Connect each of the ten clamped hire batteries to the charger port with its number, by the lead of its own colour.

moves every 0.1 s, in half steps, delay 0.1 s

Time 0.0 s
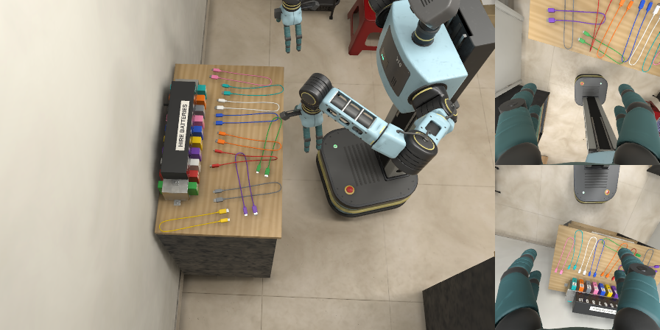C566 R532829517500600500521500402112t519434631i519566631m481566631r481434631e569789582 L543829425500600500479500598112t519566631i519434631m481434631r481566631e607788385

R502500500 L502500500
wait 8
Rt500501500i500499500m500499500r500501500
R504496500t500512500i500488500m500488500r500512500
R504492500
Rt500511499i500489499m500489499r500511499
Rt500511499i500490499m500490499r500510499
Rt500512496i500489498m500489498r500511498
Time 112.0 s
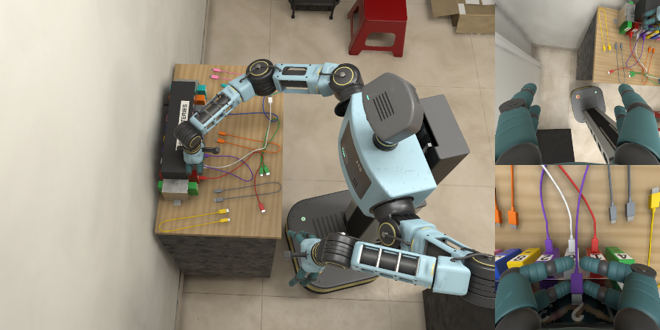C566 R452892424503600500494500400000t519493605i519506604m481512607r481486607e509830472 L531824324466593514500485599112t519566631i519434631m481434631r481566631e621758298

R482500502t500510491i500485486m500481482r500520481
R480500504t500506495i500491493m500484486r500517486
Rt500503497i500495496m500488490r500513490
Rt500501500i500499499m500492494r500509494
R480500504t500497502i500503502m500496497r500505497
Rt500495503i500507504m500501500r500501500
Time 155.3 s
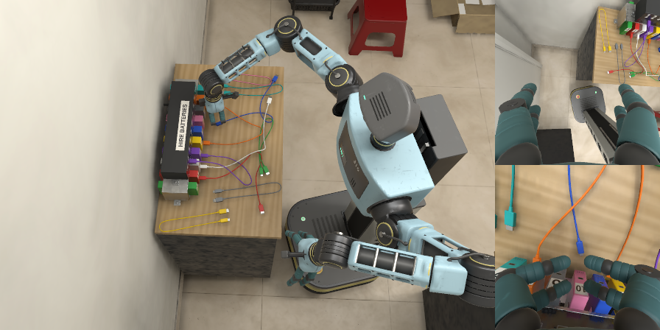C566 R467898475500600500522500402015t519485609i519516609m481516610r481484609e533822508 L530824324467593514500485599112t519566631i519434631m481434631r481566631e621758298

hold
hold
hold
hold
R512508502500496500500
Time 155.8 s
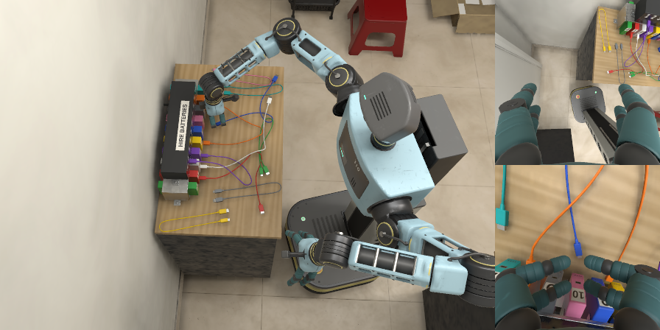C566 R467900475500600500522500403015t519484609i519516609m481516610r481484609e532822508 L530824324467593514500485599112t519566631i519434631m481434631r481566631e621758298

R522522506500490500500
R534544511500480500500
R540558513500472500500
R534564509498476502500
R522560506500484502500
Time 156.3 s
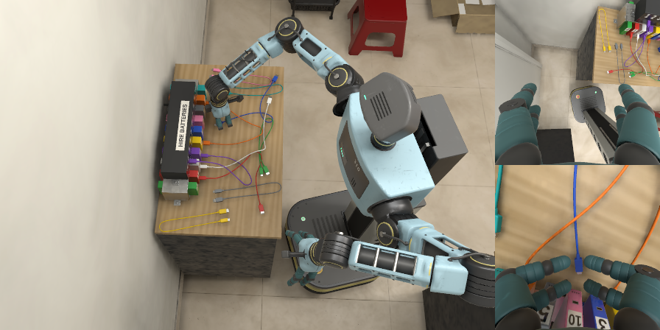C566 R473909477500600500536500407015t519484609i519516609m481516610r481484609e535823509 L530824324467593514500485599112t519566631i519434631m481434631r481566631e621758298

R510548502500492500500
R504534500
hold
hold
Rt500504501i500496501m500496501r500504501
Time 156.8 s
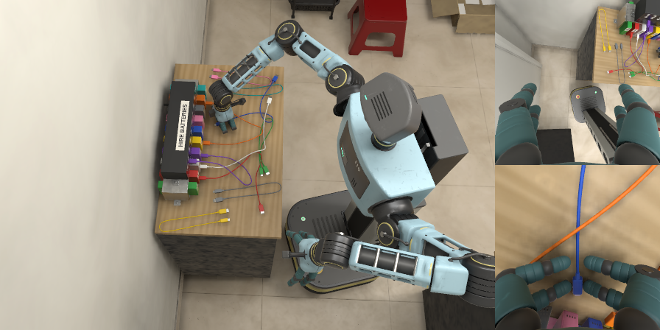C566 R474915477500600500539500408014t519485608i519515608m481515608r481484608e534825508 L530824324467593514500485599112t519566631i519434631m481434631r481566631e621758298

hold
Rt500504501i500496501m500496501r500504501
Rt500504501i500496501m500501501r500499501
Rt500505500i500495500m500501500
Rt500505500i500495500
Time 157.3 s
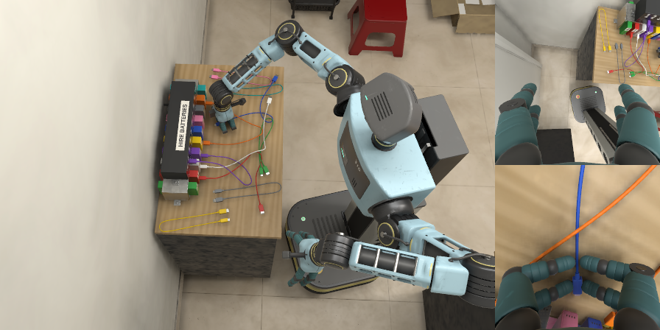C566 R474915477500600500539500408001t519492608i519509608m481513608r481487608e534825508 L530824324467593514500485599112t519566631i519434631m481434631r481566631e621758298

Rt500504501i500496501
Rt500504501i500496501
Rt500503501i500496501r500499501
Rt500501499i500498499m500498499r500502499
Rt500503498i500495497m500495498r500505498
Rt500504497i500493495m500493496r500507496
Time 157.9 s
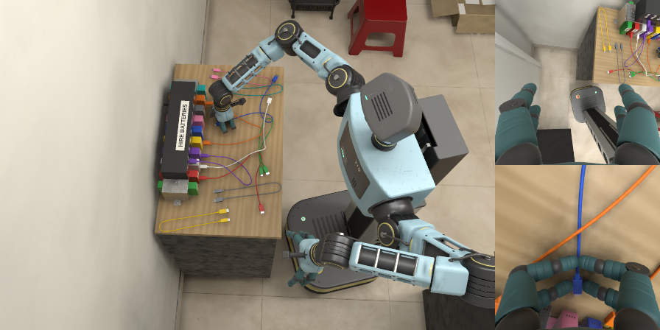C566 R474915477500600500539500408000t519494609i519507609m481513609r481486609e534826508 L530824324467593514500485599112t519566631i519434631m481434631r481566631e621758298

hold
hold
R502500502t500505497i500492495m500493496r500508496
R502492502m500492495r500508495
R502480502
